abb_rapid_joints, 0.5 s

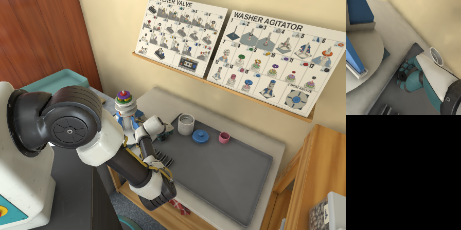R joints -14 26 95 -4 -56 55, 358 -443 21, -1 0 -100, 76 -65 0, 24, tips 16 28 124, 24 66 125, 6 67 125, -10 40 63, -21 39 57. Torso joints 426. Base. Camera -299 -286 820, 70 -22 -68, -27 -96 3
MoveAbsJ [-13.7,26.4,95.1,-4.0,-56.1,54.6], vmax, fine, tool0;
g_MoveTo 23.8;
Set_thumb [15.6,27.6,124.1];
Set_index [23.6,66.2,125.1];
Set_middle [5.6,66.6,125.2];
Set_ring [-9.9,40.2,63.1];
Set_little [-20.9,39.1,56.8];
Set_torso [425.5];
Set_base [0.0,0.0,0.0];

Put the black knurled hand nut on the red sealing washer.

MoveAbsJ [-15.1,29.6,101.3,-1.6,-61.1,55.6], vmax, fine, tool0;
g_MoveTo 9.2;
Set_thumb [16.6,46.8,118.2];
Set_index [22.6,55.3,122.3];
Set_middle [5.5,55.7,121.3];
Set_ring [-9.9,40.6,57.8];
Set_little [-21.0,39.9,53.1];
